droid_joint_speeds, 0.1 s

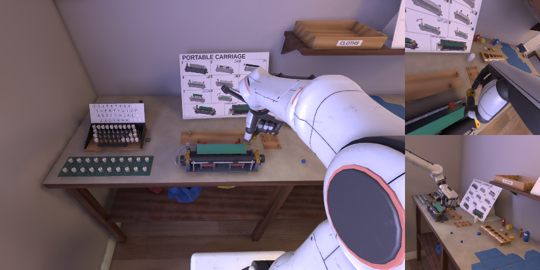R joints 0 -4 120 -43 55 48, 544 -57 87, -9 10 -99, 68 -72 -13, 12, tips 24 43 155, 25 88 157, 9 64 89, -15 61 80, -32 59 73. Torso joints 409. Base. Camera 22 154 628, 71 -2 -71, -2 -100 0

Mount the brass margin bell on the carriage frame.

[0.13, -0.18, 0.30, 0.40, -0.36, -0.71, 1.00, 0.000, 0.000, 0.000, 0.000, 0.000, 0.000, 0.000, 0.000, 0.000, 0.000, 0.000, 0.000, 0.000, 0.000, 0.000, 0.001, 0.000, 0.000, 0.00]
